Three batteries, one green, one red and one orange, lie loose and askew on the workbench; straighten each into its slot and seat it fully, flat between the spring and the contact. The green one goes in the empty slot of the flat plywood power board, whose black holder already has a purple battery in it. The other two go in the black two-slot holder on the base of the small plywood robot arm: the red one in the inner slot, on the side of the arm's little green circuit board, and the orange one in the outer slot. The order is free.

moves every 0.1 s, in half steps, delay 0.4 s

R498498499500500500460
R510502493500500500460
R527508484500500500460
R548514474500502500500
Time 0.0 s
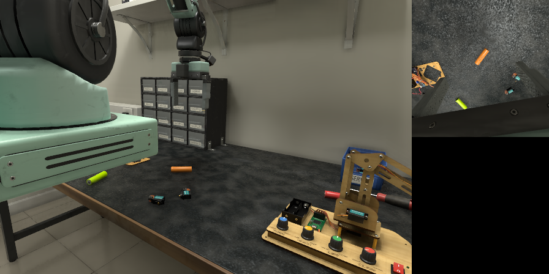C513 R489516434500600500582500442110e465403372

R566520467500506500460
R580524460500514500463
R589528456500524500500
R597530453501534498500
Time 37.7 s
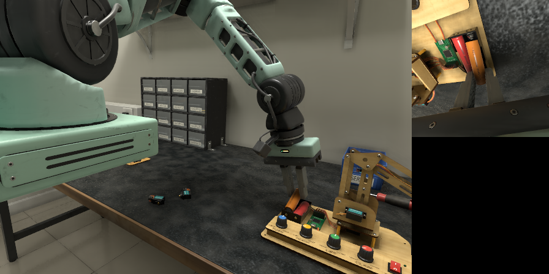C513 R554559373525597499427520566017e485442402

R492504489494500504500
R494504493493500506500
R495502496493500506514
R495500496494500504509
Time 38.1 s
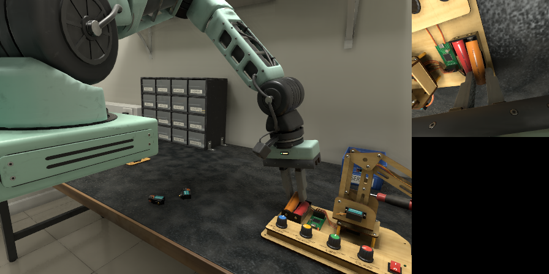C513 R554560372523597496427520565017e486443402

hold
hold
hold
hold
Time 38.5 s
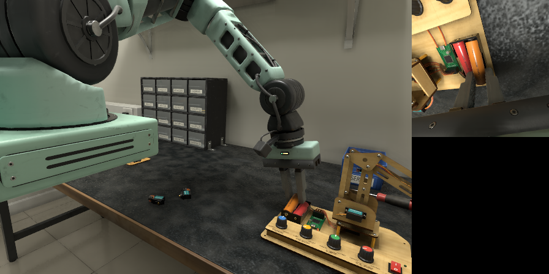C513 R553561371520598492426520564017e485445403

hold
R497490501
R496484503499500502500
R501480507494498513500
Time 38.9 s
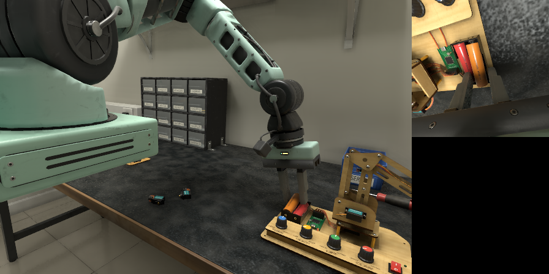C513 R553561371519598491426521563026e485445403

R507478510486498525500
R509476509479498530500
R507478508477496529500
R505486504487498518500
R500494500
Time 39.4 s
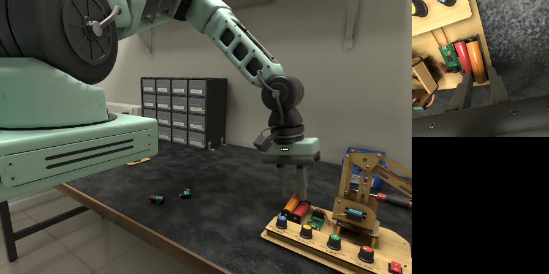C513 R552559371518598490425520563026e484445403

hold
R498498499500500500474
hold
hold
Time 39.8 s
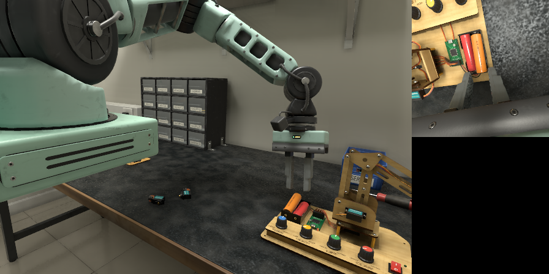C513 R554555373499597477420513559026e486452405

hold
hold
hold
hold
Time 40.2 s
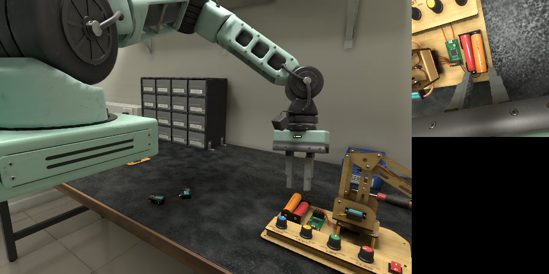C513 R554555373497597476420512559026e486452405

hold
R495506496500498500500
R494514493
R494518493500498500500
R495516496
R494512495
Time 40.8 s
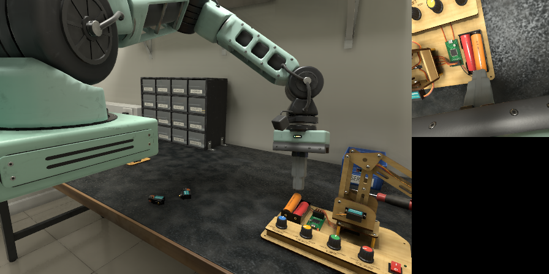C513 R554555373497597476420512559000e486452405

R491514491
R488514488
R487514485
R490500489
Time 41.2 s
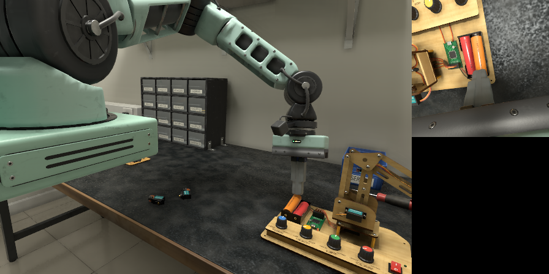C513 R554557372498597476420512558000e487453405

R489498490
R490500489e494502504
R490502489e496504503
R493506492
